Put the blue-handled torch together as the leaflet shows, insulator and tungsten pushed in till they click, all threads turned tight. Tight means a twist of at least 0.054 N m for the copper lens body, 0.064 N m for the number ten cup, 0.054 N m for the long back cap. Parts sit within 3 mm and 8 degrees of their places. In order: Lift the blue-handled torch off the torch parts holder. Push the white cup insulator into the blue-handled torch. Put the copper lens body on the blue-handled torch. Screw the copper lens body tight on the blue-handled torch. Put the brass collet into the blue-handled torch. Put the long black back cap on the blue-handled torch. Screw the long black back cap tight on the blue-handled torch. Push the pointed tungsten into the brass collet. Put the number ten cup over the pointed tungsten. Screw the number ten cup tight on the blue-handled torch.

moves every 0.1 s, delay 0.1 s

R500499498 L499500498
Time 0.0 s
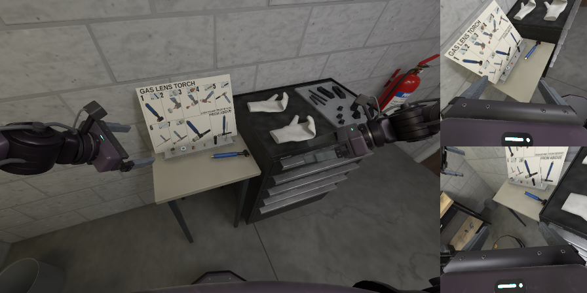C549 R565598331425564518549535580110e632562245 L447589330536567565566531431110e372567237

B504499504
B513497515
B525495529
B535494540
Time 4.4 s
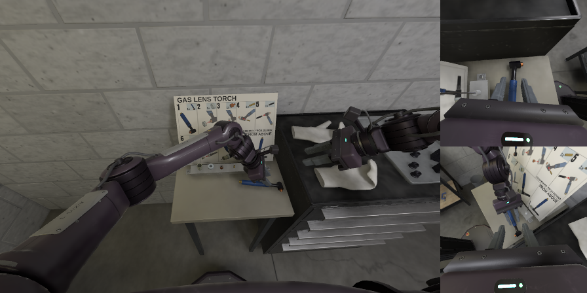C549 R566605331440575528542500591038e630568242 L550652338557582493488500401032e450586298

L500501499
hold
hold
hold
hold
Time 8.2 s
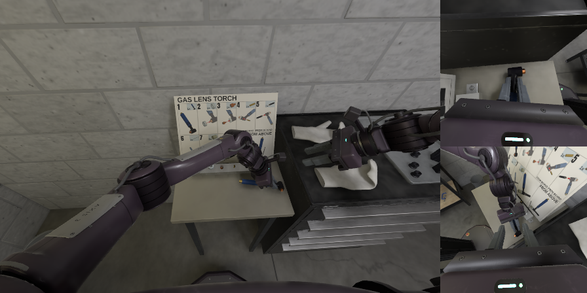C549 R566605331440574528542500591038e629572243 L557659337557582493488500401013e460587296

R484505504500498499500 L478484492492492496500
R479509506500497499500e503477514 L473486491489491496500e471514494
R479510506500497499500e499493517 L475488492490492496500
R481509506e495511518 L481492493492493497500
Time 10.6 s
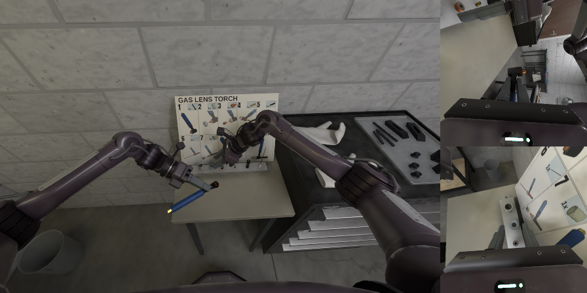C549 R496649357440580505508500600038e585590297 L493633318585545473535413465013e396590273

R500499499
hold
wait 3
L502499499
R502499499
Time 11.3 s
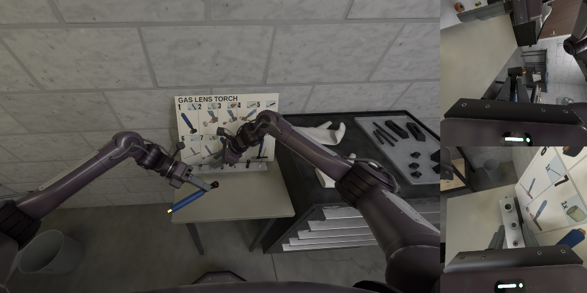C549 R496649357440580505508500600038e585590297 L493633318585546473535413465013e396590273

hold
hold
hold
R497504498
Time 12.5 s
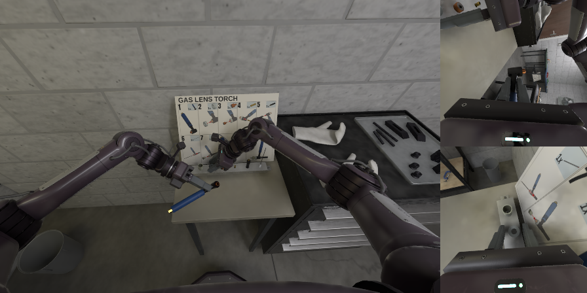C549 R491657357440580505508500600038e580592297 L493633318585546473535413465013e396590273

R501499499501501500463
hold
R501499498500500500500
hold
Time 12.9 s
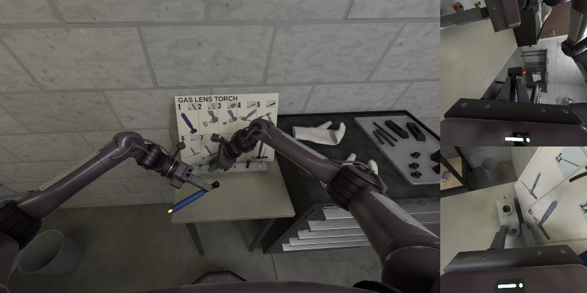C549 R491657357440580506509500600026e580592297 L493633318585546473535413465013e396590273

hold
hold
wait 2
R501495499
R501491498
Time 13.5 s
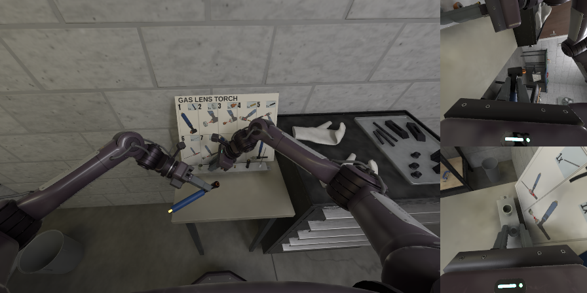C549 R491657357440580505509500600024e580592297 L493633318585546473535413465013e396590273

R504484493501497502500
R508478487503493504500
R515471475507487508500
R521466464510482511500
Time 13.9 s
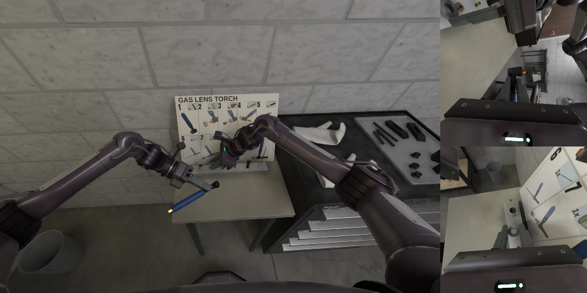C549 R493649353437577504501496600024e585591296 L494633318585545473535413465013e396590273

R525463458512479514500
R525463456513478515500
R522465455513479516500
R517468456513481516500
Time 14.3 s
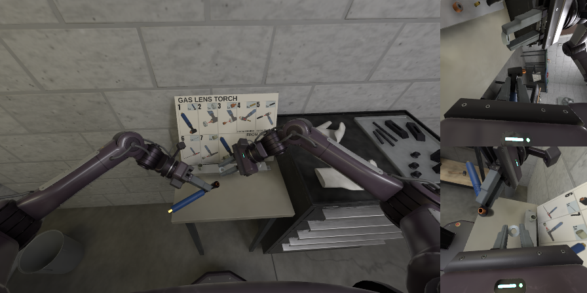C549 R503633336422563496474475593024e604589284 L493633318585546473535413465013e396590273

R509476464511485513500
R502485473508489509500
R498494485505494505500
R496500494
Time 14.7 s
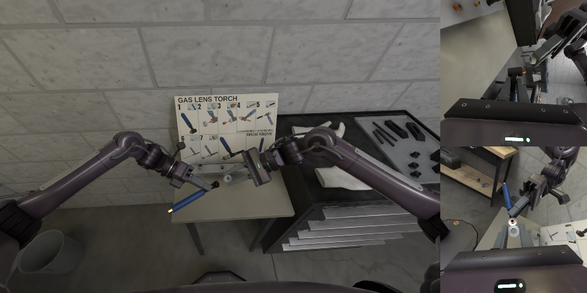C549 R507624322415551488462457582024e615586274 L493633319585546473535413465013e396590273

hold
R499500499
hold
hold
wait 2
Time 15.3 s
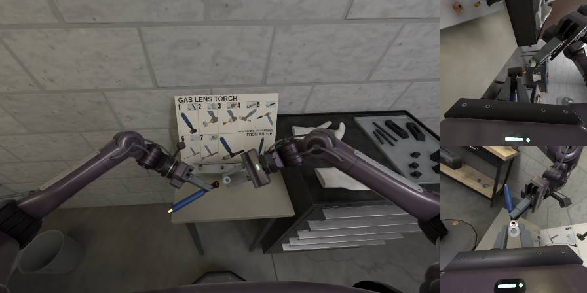C549 R506625322414550488462456581024e615586273 L493633319585546473535413465013e396590273

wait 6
R497499497
R493499495
R490499493
R488499493
R490500495
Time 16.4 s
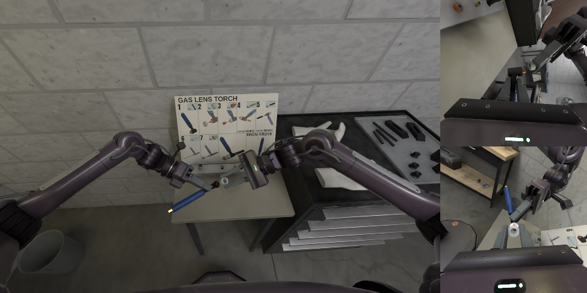C549 R503625320414550488462456581024e614587273 L493633319585546473535413465013e396590273

R494501497
R497501498
R498501499
R498502499
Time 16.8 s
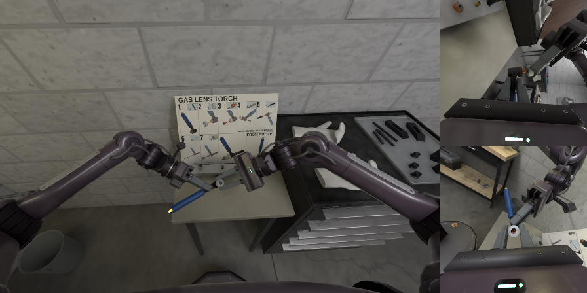C549 R500625319414550488462456581024e613588274 L493633319585546473535413465013e396590273

R498502500
R498503500
R498503500
R498502499
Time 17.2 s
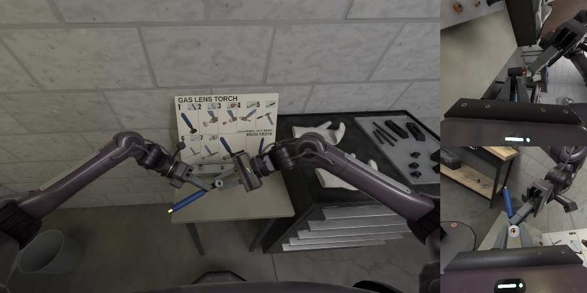C549 R500626319414550488462456581024e612589275 L493633319585546473535413465013e396590273

R499502499
hold
hold
hold
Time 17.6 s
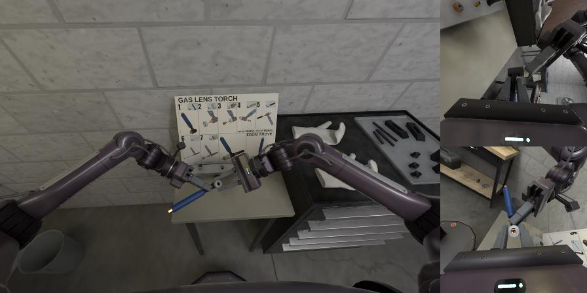C549 R499627320414550488462456581024e612589275 L493633319585546473535413465013e396590273

R499501499
R497504500
R496507501
R495509502e496500506 L501498499500500499500
R494510502501501499500e497497508
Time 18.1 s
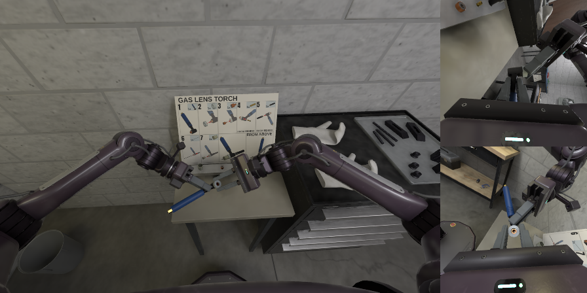C549 R498629320414550487462455581024e611590275 L493634319584547473537414465013e396590273

R494511502e496497508
hold
R498505499
R501499497
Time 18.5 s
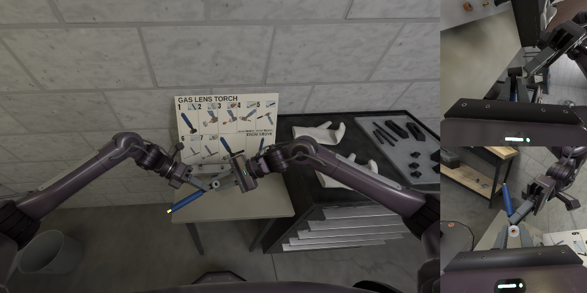C549 R497631321414549488463455581024e611588277 L492635319584548474539414466013e396590273

R504494496
R505492495
R504493496
R502495497
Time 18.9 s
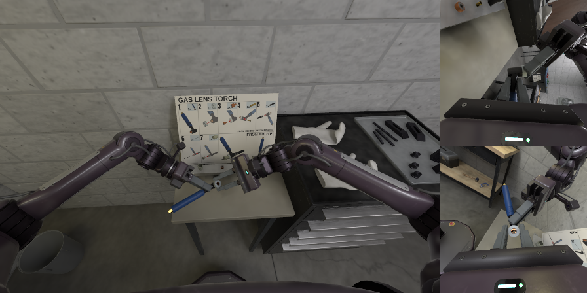C549 R499628320414551489463455581024e613587276 L494633319585546473535413465013e396590273

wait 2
R500497497500499501512
hold
R500498498
R500498498
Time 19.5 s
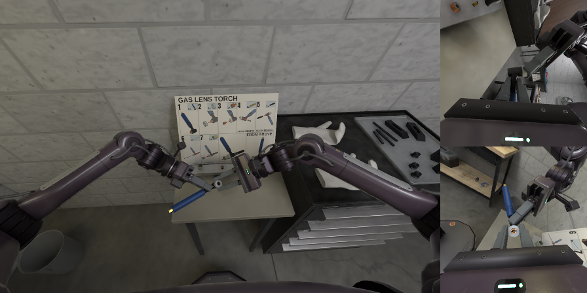C549 R499628320415551489463455581024e613586275 L494633318585545473534413464013e396590273

hold
hold
hold
R500500499
hold
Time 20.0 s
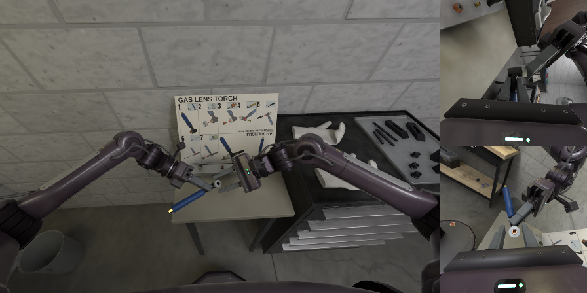C549 R499627320414550488463455581036e613586275 L493633319585545473535413465013e396590273

R501500499
R503498500
R508494501499500499500
R512492504499501496490
R511497512497503490500 L500500498499499501500
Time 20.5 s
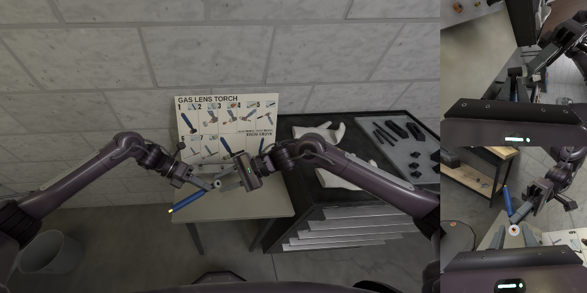C549 R501627320415551488462456581036e614585275 L493633319585545473535413465013e396590273

R509504522495506484500 L501501497498496503500
R504513532493509478500 L504502494495491507500
R501520538493511473500e462486547 L506504490491486511500
R499522540494512471500e457473550 L508504489490483513500
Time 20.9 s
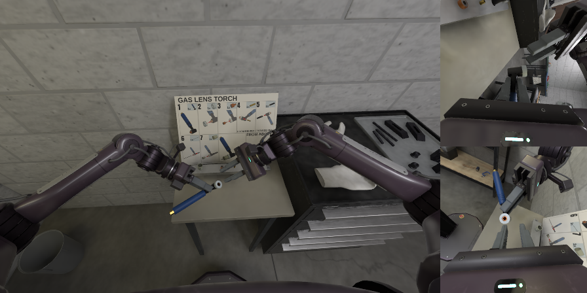C549 R505629330427568490461471588026e608582284 L494634318584549477542414471013e395591271

R500522539495514471500e451464549 L508503488490482514500
R500522535496515471500e446461542 L507502489492485511500
R501521531498515471500e439462535 L505501493495490506500
R500520526500515472500e433467527 L502500497497495503500
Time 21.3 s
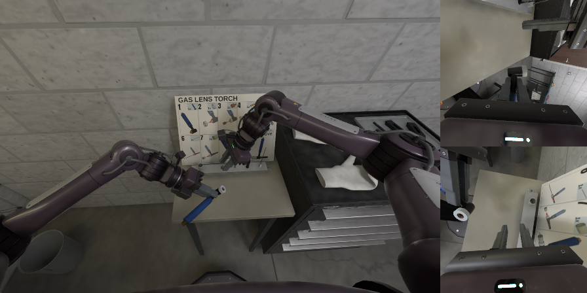C549 R504639347460592494472494596026e589569304 L498636313578562489562422496013e393593266

R500520520501515475500e433474518 L500499498499499501500
R500517512502511481500e445484509
R501514506502507488500e461491503
R501510501e479498501
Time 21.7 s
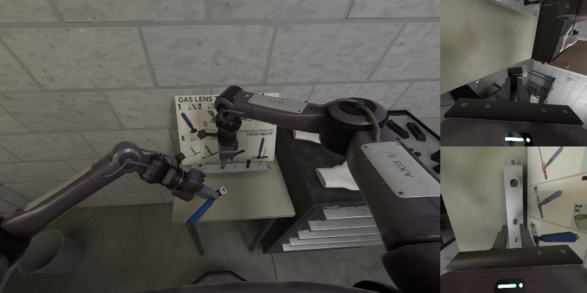C549 R505647356495600499492501600026e563557312 L499636312577564491564423501013e394593266

R501506499501501499500e491501500
Re494500501
R501501498
hold
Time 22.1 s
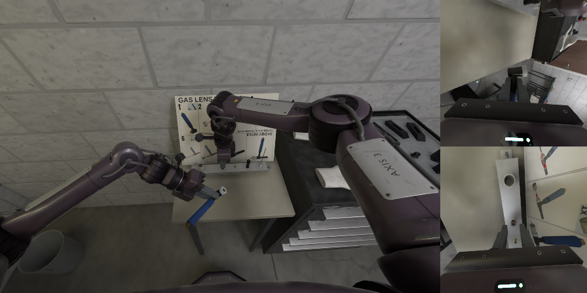C549 R504651357500600500495500600026e558556312 L499636312577564491564423500013e393593266

hold
L501499499
hold
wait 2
R501503498
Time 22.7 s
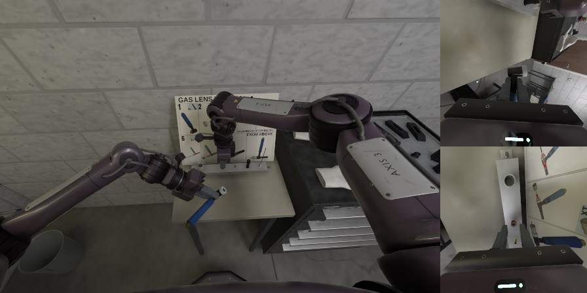C549 R504651357500600500495500600026e558556312 L499636312577564491564423500013e393593266

R501508498
R501513498
R501514499
R501511499
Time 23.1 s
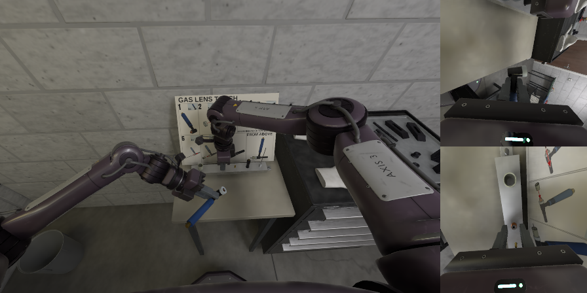C549 R504655356500600500495500600026e558558312 L499636312577564491564423500013e393593266

R501506499
R501502498
hold
hold
